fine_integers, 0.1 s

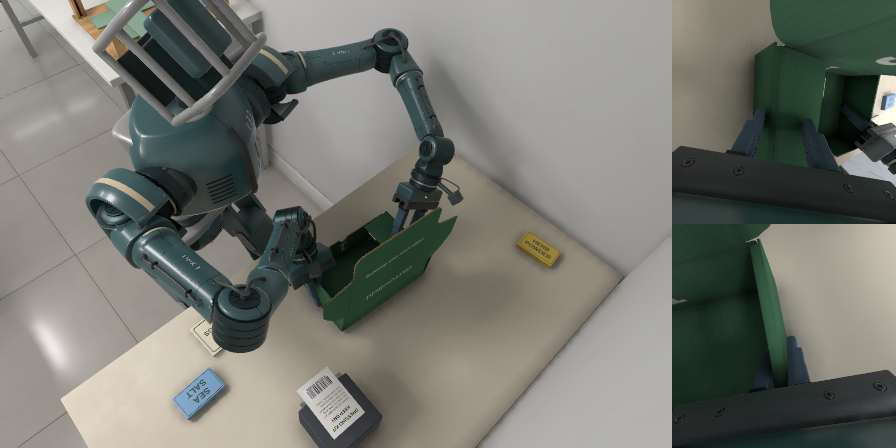R 368 -82 23, 45 -22 -86, -41 -91 1, 9. L 470 136 81, 0 -59 -81, -48 -71 52, 45. Base. Camera 612 -520 1046, -25 51 -82, 88 47 3
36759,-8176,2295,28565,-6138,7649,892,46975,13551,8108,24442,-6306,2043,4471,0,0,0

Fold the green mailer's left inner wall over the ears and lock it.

36847,-8185,1885,28341,-6062,7856,139,46694,13005,7282,25809,-6477,3063,4071,3,2,-1
